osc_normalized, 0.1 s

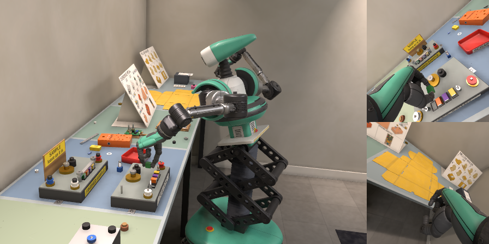R 338 -506 162, 0 0 -100, 99 16 0, 16, tips 17 25 107, 17 68 108, 6 43 74, -10 40 66, -22 39 60. L 76 766 111, 2 0 -100, -95 -31 -1, 6, tips 15 -32 124, 15 -61 125, 7 -45 63, -10 -42 56, -22 -42 51. Base. Camera -557 1722 663, 44 -84 -33, -88 -48 5

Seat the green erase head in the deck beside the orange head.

[0.000, 0.000, 0.000, 0.000, 0.000, 0.000, 0.67, 0.000, 0.000, 0.000, 0.000, 0.000, 0.000, 0.000, 0.000, 0.000, 0.000, 0.000, 0.000, 0.000, 0.000, 0.000, -0.048, 0.032, -0.045, 0.001, -0.004, 0.021, 1.00, 0.000, 0.000, 0.000, 0.000, 0.000, 0.000, 0.000, 0.000, 0.000, 0.000, 0.000, 0.000, 0.000, 0.000, 0.000, 0.000, 0.000, 0.000]
